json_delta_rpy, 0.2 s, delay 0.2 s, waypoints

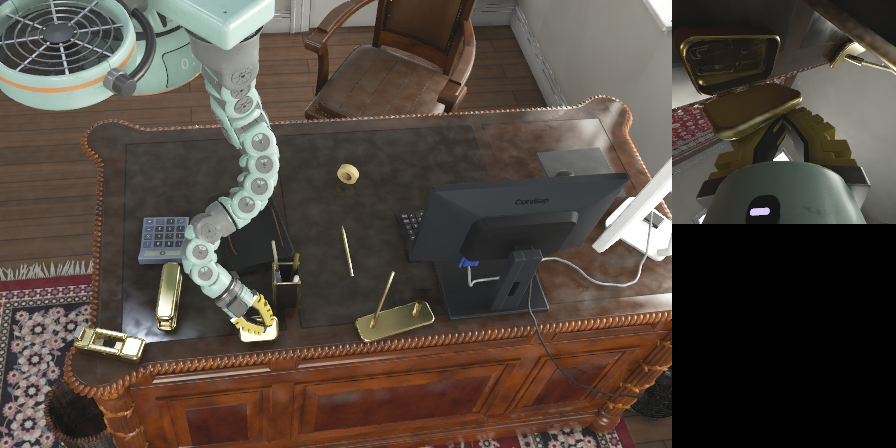R 503 -195 83, 77 18 -61, 22 83 51, 0. Camera 1015 -814 1503, -31 53 -79, 80 59 8

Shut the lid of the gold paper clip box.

{"arm": {"position": {"x": -7.6, "y": 7.8, "z": -5.7}, "rotation": {"roll": -0.1, "pitch": 0.6, "yaw": -0.3}, "grip": 0.01}}
